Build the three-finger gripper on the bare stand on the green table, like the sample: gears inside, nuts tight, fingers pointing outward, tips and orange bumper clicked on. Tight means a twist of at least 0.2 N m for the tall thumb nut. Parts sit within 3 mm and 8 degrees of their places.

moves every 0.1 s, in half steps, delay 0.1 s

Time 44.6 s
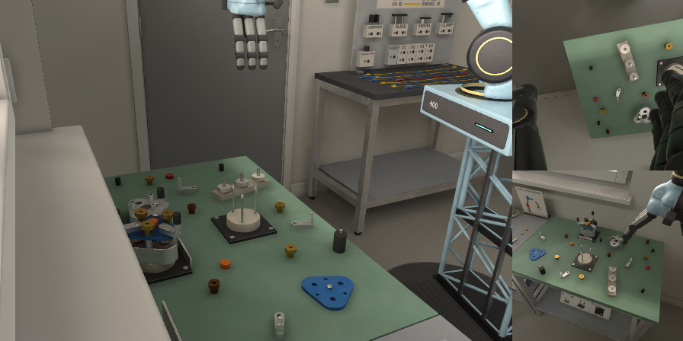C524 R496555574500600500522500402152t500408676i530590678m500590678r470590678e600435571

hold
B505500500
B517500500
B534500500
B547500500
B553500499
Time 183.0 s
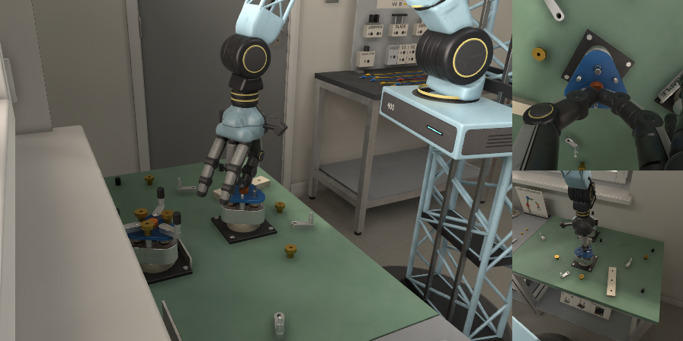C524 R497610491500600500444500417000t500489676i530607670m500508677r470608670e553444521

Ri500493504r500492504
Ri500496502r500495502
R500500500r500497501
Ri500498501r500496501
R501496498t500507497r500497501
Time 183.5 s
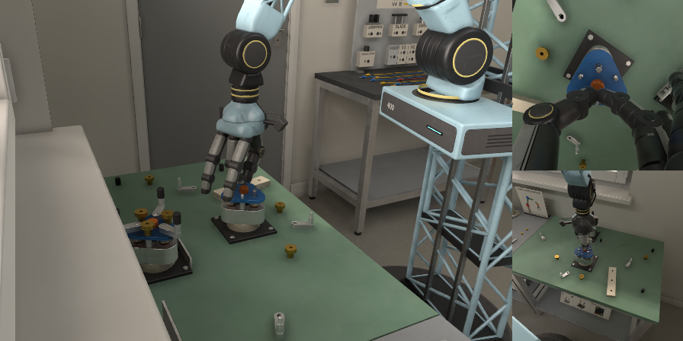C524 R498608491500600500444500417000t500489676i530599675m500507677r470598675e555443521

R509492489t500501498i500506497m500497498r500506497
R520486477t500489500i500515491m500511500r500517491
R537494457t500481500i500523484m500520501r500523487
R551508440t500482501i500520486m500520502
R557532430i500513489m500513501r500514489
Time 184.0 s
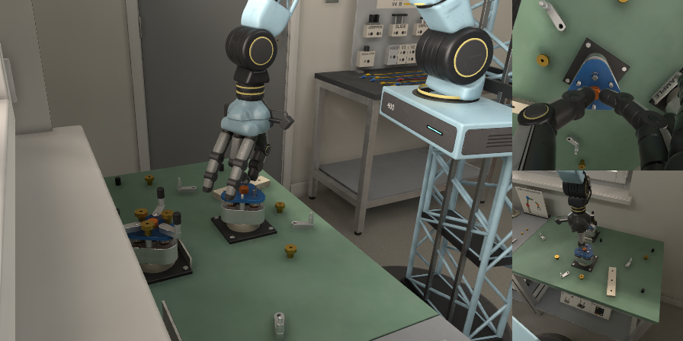C524 R502606487500600500443500418011t500481675i530611667m500516677r470611668e558441519

R559548428r500506495
R560558429t500498500m500501500
R559560431500498500500r500504496
R552558438i500501500
R543554449
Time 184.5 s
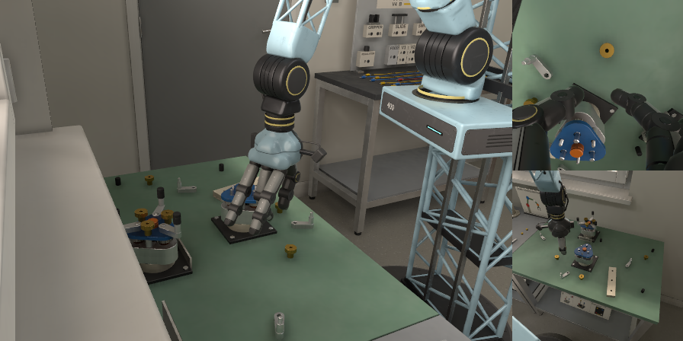C524 R517618469500600500444500417035t500469676i530624657m500528678r470623659e557446503

R529544466r500504496
R516532482r500503497
R504516493
R501506498
Rr500503497
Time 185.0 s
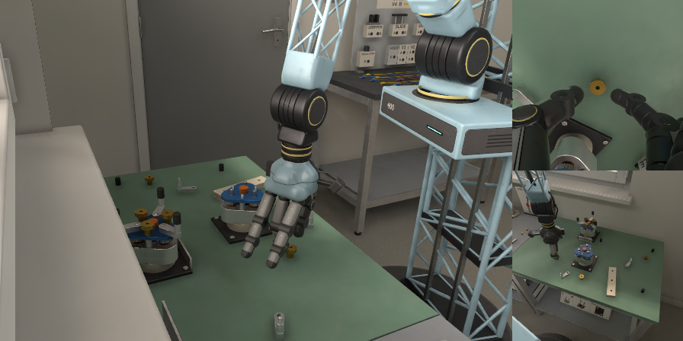C524 R524629460500600500444500417035t500469676i530625657m500528678r470620661e555453492

hold
Rr500503497
R502506501r500503497
R502514501r500503497
R500524500r500503497
R498528499r500503497
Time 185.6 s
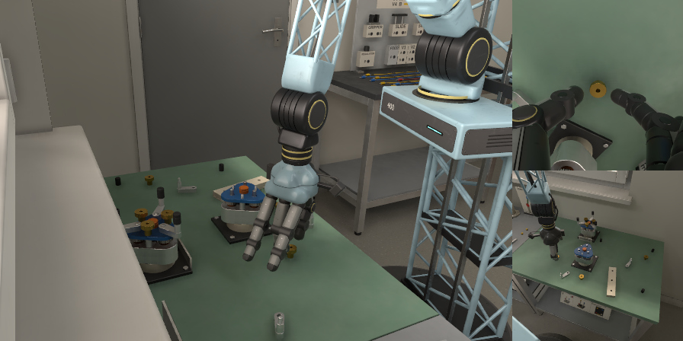C524 R524630460500600500444500417035t500469676i530625657m500528678r470617663e555454491

R500524500
R500512500r500505496
hold
hold
R502500501t500504500m500496500r500506494
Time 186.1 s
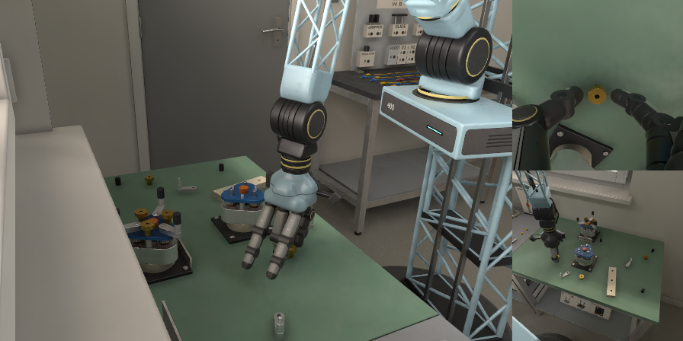C524 R524634460500600500444500417035t500469676i530625657m500528678r470620662e552457489

Rt500506500m500495500
Rm500494500
Rt500506500m500494500r500504496
Rt500506500m500494500
Rt500506500m500499500
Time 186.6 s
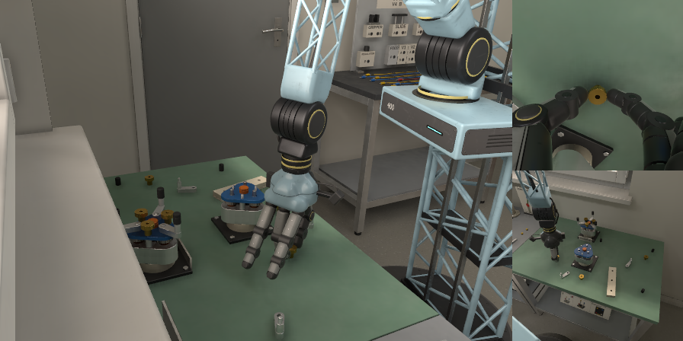C524 R524634460500600500444500417023t500476676i530625657m500522679r470620661e552457489

Rt500505498i500499501m500492497r500504496
Rt500509496i500495504m500484493r500501500
Rt500512494i500491507m500477490r500496503
Ri500492506m500478491r500494505
Rt500513495i500492506r500492506
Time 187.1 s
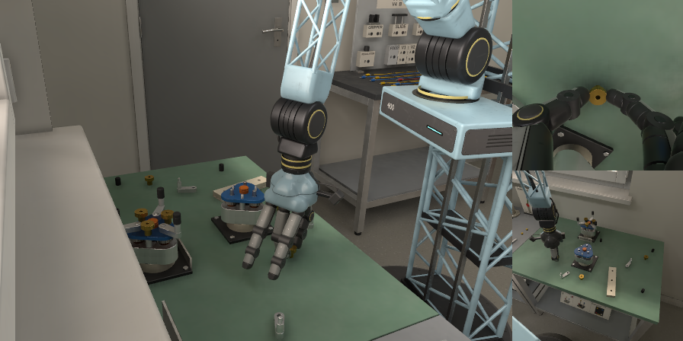C524 R524634460500600500444500417020t500478675i530618662m500521678r470617663e552457489

Ri500492506r500492506
Ri500492505r500493505
Ri500492505r500495503
Ri500492505
Ri500492505
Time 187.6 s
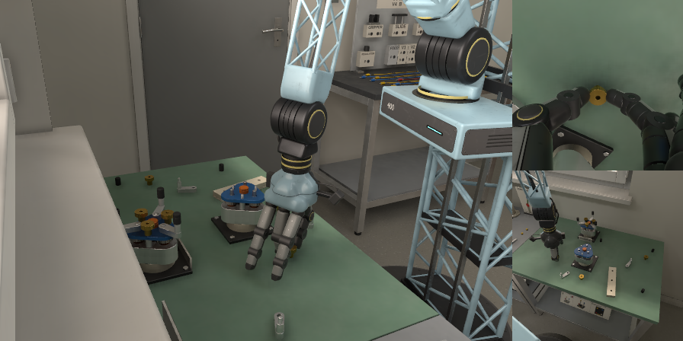C524 R524634460500600500444500417019t500478675i530607670m500521678r470607671e552457489

Ri500492504r500496502
hold
Ri500496502r500495503
Ri500496501r500495502
hold
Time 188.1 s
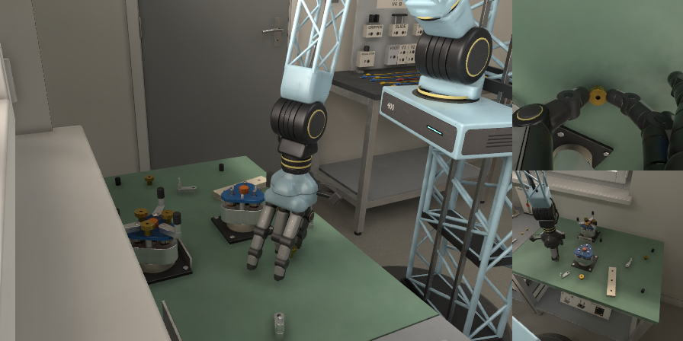C524 R524634460500600500444500417019t500478675i530597675m500521678r470602673e552457489

R499490502
R495474504r500496502
R484454514
R470438528500502500500
R454428542498504499500
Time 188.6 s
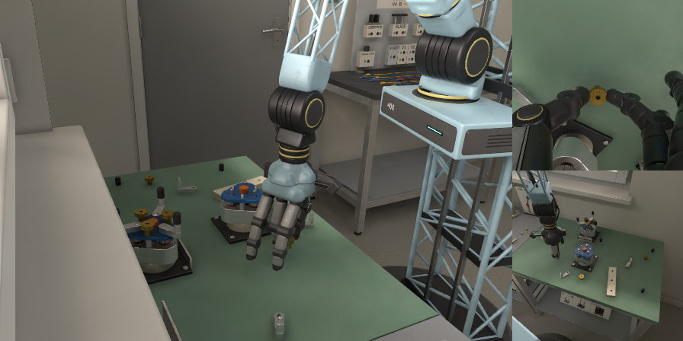C524 R522628462500600500444500417019t500478675i530594676m500521678r470596676e554453492

R443422551498506499500
R438422555500506500500
R435424556500506500500
R436436554500504500500
R439454553500504500500
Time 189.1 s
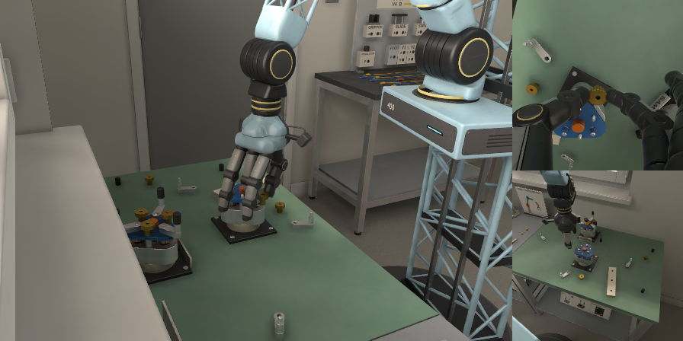C524 R507608475499600499440499420019t500478675i530594676m500520678r470595676e558443511

R453480543500504500500
R467500529
R483510515
hold
hold
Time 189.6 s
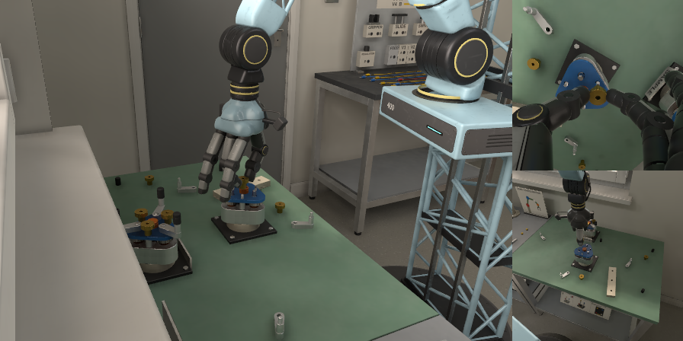C524 R497605484500600499438499421019t500478675i530594676m500520678r470595676e556442518

R500500500
hold
R500502500
R500506500500502500500
R500510500
